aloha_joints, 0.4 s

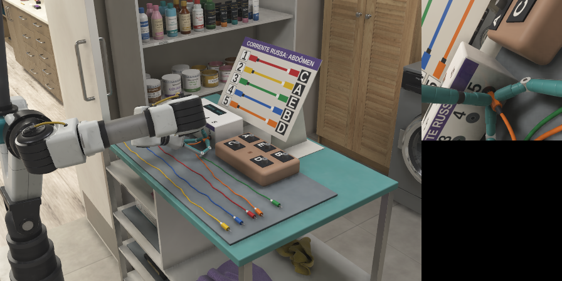R joints 106 24 -113 116 -164 84 110, 706 -23 39, 95 0 -32, -32 0 -95, 7, tips 0 -7 161, 11 5 165, -10 4 166. Torso joints 251. Base. Camera -175 -1384 832, 49 75 -44, 83 -56 -4
[1.848, 0.417, -1.968, 2.025, -2.856, 1.473, 1.915, 0.04, 0.000, -0.007, 0.161, 0.011, 0.005, 0.165, -0.010, 0.004, 0.166, 0.251, 0.000, 0.000, 0.000]

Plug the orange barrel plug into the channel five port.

[1.848, 0.419, -1.964, 2.003, -2.857, 1.455, 1.907, 0.02, 0.000, 0.000, 0.158, -0.010, -0.005, 0.152, 0.013, -0.007, 0.151, 0.251, 0.000, 0.000, 0.000]
